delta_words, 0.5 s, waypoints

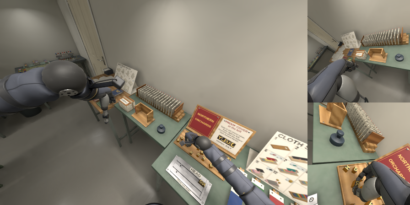R 236 695 371, 0 100 0, -4 0 100, 6, tips 15 32 124, 16 62 125, 6 44 67, -10 40 59, -21 40 54. L -182 298 307, 0 100 0, 10 0 -100, 96, tips 15 12 123, 21 -106 124, 4 -106 125, -13 -107 122, -28 -104 102. Base. Camera 1617, 0 65 76, 100 0 0

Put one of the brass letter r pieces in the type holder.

R right 11 up 5 near 115 tipnear 2 cw 26 close 6t501511496i502488497m500500497r500501498l500501497 L near 1 B500500500
